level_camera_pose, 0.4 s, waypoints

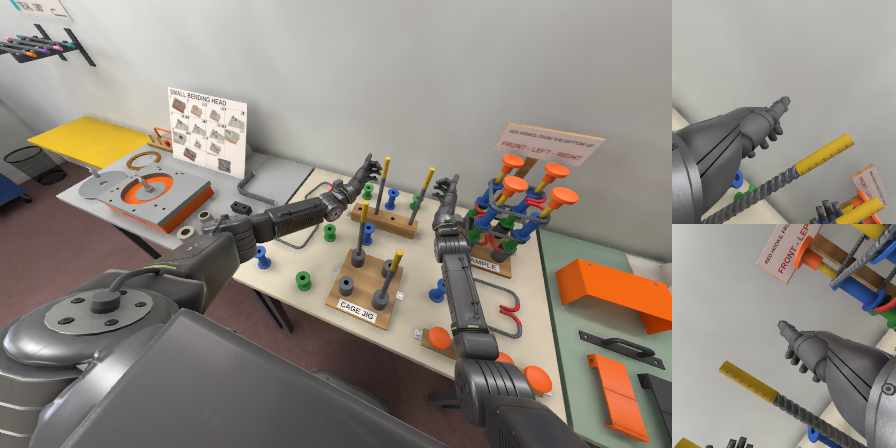R 274 430 501, -55 -23 80, 83 0 56, 0, tips 54 81 67, 19 68 88, 4 71 93, -11 66 89, -26 57 76. L 146 435 558, 97 -23 0, 0 0 -100, 0, tips 54 -81 67, 19 -68 88, 4 -71 93, -11 -65 88, -27 -58 76. Base. Camera 644, 0 78 63, 100 0 0
R569607375445477580583500556000t500500500i500500500m500500500r500500500l500500500 L537609389597477500500500400000t500500500i500500500m500500500r500500500l500500500 B500500500

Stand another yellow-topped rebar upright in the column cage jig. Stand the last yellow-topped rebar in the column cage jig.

R557605380445478581583500556000t499500500r500499500 L547607382597477499499500400000t499500499
